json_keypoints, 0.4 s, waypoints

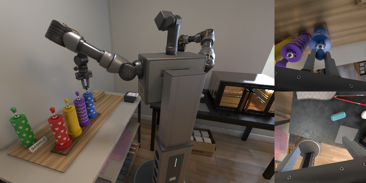R 563 -387 1182, 0 0 -100, 0 -100 0, 110. L 335 544 1144, 0 0 -100, 54 -84 0, 24. Base. Camera -647 370 1532, 88 -21 -43, -24 -97 0
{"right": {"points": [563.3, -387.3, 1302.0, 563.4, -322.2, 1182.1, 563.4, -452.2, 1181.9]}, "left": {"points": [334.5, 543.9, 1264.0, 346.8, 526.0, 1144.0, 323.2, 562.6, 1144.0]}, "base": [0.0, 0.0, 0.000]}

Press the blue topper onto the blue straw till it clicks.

{"right": {"points": [563.9, -386.5, 1302.1, 563.9, -321.5, 1182.1, 563.9, -451.5, 1182.1]}, "left": {"points": [334.7, 545.2, 1262.8, 349.8, 521.2, 1142.8, 319.1, 568.7, 1142.7]}}
